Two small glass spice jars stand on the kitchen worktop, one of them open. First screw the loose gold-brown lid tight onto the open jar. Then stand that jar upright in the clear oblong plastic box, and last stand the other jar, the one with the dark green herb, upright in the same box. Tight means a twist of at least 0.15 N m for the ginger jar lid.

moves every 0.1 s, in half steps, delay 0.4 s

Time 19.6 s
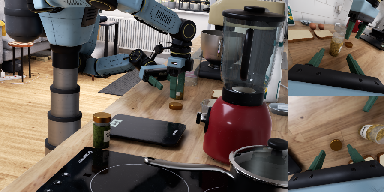C516 R536605603500600500539500592071e475520572 L535607641553526419417500445071e443609722

R500534500 L523502466
R501528502 L518502471e527496487
R501516502 L510502484
hold
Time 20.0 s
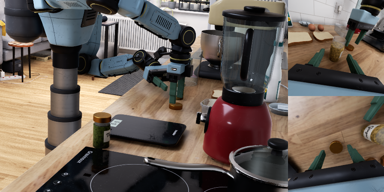C516 R536611603500600500539500592071e476523572 L539606635553526419417500445071e449610721

L500500500
R499498498500500500460 L500500500500500500460
R502500499500500500460 L500500500500500500460
R500500500500500500460 L500500500500500500460
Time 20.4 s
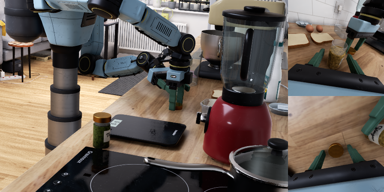C516 R536615603500600500539500592071e477526573 L543607631553526419417500445071e454609718

R498500501500500500460 L500500500500500500460
R500500500500500500490 L500500500500500500460
R502500499500500500490 L500500500500500500490
R500500500500500500490 L500500500500500500490
